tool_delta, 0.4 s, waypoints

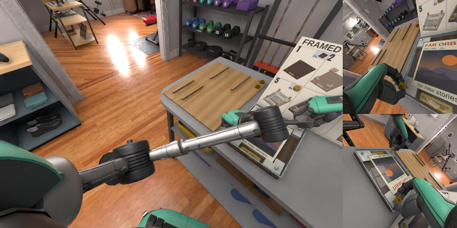R 483 438 313, 1 100 0, -92 1 39, 14, tips 16 33 124, 23 62 125, 6 62 124, -10 42 56, -22 42 51. L 209 438 281, 0 100 -1, 3 -1 -100, 14, tips 14 -32 124, 24 -61 125, 6 -62 125, -10 -43 56, -22 -42 51. Base. Head 19 42. Camera 1296, -3 75 66, 100 4 0

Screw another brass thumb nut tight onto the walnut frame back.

R500499507500500500486t500513496i499494498m500494498r500500500l501500500 L501499508500500500486t502487497i499507497m500507497r500500500l500500500 B500500500 E500499
